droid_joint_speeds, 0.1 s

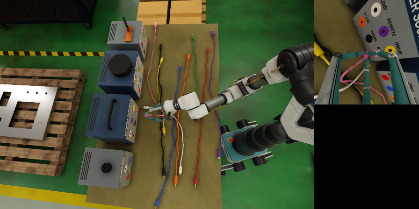R joints 1 13 -10 115 -10 -61 87, 633 -302 69, 82 -14 -56, 13 -90 41, 13, tips 0 -14 199, 9 5 197, -12 9 199. Torso joints 410. Base. Camera 541 16 1089, 2 -34 -94, -96 27 -12

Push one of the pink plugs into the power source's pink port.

[0.13, -0.16, 0.07, -0.30, -0.31, 0.02, 0.24, 1.00, 0.000, 0.000, 0.000, 0.000, 0.000, 0.000, 0.000, 0.000, 0.000, 0.000, 0.000, 0.000, 0.00]
